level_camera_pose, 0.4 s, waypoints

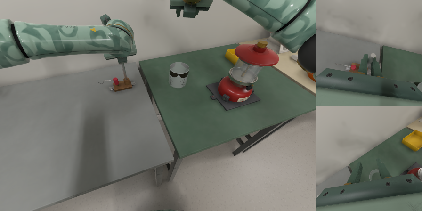R 97 148 529, 8 62 78, 99 1 -11, 43. L -161 293 512, -25 63 73, 95 0 33, 11. Base. Camera 459, 0 78 63, 100 0 0
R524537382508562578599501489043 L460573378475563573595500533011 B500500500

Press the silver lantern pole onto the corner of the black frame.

L457563377475563573595500533000
